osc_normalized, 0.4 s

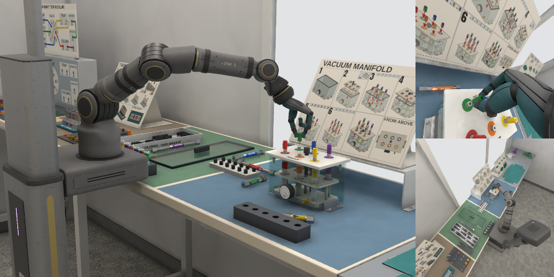R 482 -450 181, 2 1 -100, 71 -71 1, 3, tips 14 27 104, 13 48 106, 5 38 54. Base. Camera -746 -1541 553, 61 76 -23, 78 -63 0

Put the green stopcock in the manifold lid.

[0.000, 0.011, -0.003, 0.000, 0.000, 0.000, 1.00, 0.000, 0.000, 0.000, 0.000, 0.000, 0.000, 0.000, 0.000, 0.000, 0.000, 0.000, 0.000]
